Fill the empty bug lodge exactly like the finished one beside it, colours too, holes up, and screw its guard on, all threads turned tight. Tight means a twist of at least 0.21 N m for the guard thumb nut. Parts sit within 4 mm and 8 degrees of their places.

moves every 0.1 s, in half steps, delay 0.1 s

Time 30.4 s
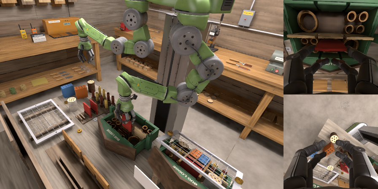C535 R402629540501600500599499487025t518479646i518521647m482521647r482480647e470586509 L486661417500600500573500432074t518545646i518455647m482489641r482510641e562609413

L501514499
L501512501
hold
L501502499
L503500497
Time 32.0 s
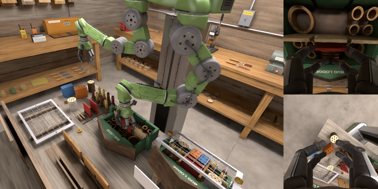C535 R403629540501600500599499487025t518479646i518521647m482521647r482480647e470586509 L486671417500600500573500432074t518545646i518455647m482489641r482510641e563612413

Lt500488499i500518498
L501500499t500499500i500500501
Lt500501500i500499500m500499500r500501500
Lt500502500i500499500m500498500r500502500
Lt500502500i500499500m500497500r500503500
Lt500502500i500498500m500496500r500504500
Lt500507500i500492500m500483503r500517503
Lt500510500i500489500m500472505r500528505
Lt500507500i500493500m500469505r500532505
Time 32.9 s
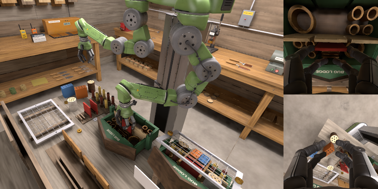C535 R403629540501600500599499487025t518479646i518521647m482521647r482480647e470586509 L486671416500600500573500431084t518550646i518450647m482483642r482516642e563612413

Lt500501500i500498499m500477502r500524502
Lt500497500i500502499
Lt500496500i500504500m500494500r500506500
Lt500496500i500504500
Li500504500
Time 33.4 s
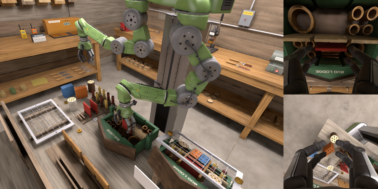C535 R403629540501600500599499486025t518479646i518521647m482521647r482480647e470586509 L486671416500600500573500431092t518553646i518446646m482450647r482550646e563612413

L503492500i500503500
L503478500
L500454500
L497428503
L471426516
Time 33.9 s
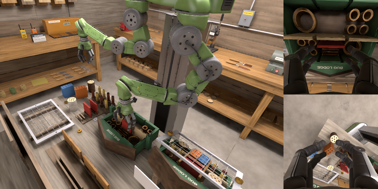C535 R403629540501600500599499487025t518479646i518521647m482521647r482480647e470586509 L486664417500600500573500431086t518551646i518449646m482450647r482550646e563610413

L431452537
L399478553t500502500i500498500m500497500r500503500
L387492558
L384496561
L384498561
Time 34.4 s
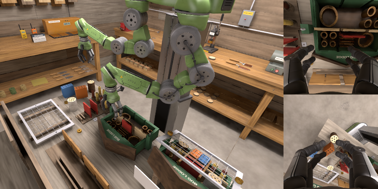C535 R402629540500600500599500487025t518479646i518521647m482521647r482480647e470586509 L464655428501600499573499431089t518553646i518448647m482447647r482552647e541607415

L387498561
L387498561
L387498561
L386500559
L397512554
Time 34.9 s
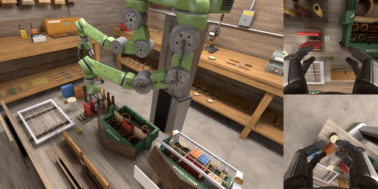C535 R402629540500600500599500486025t518479646i518521647m482521647r482480647e470586509 L433655444501600499573498432090t518553646i518447647m482447647r482553647e509601424

L416532545503502503500
L447544528
L475542512
L496530501
hold
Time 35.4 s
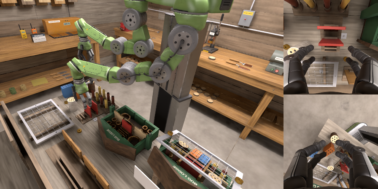C535 R402629540501600500599499487025t518479646i518521647m482521647r482480647e471586509 L417663453502600500572499431090t518553646i518447646m482447647r482553647e490594431

L504502499500500503500
hold
L501500499
hold
hold
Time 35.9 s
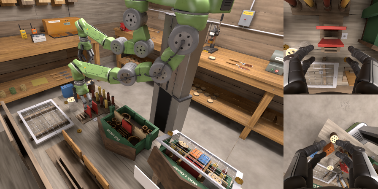C535 R402629540501600500599499486025t518479646i518521647m482521647r482480647e470585509 L417664453500600500572500431090t518553646i518447646m482447647r482553647e490595431

hold
hold
hold
L504498499
hold
hold
